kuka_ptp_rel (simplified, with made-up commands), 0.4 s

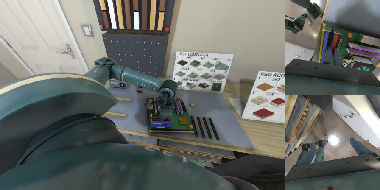R joints 99 83 -94 118 -86 94 -145, 361 -381 216, 0 0 -100, 0 -100 0, 110. L joints 70 54 -86 124 -107 86 25, 359 192 91, 1 0 -100, 70 71 0, 7. Torso joints 436. Base. Head 46 44. Camera 84 58 547, 50 52 -70, 72 -69 0

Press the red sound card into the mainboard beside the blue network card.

R: PTP_REL {A1 0.02, A2 0.26, A3 0.01, A4 0.17, A5 -0.01, A6 -0.04, A7 -0.08}
L: PTP_REL {A1 1.01, A2 0.12, A3 0.86, A4 0.91, A5 0.96, A6 1.09, A7 0.45}
L: GRIP(21.8)
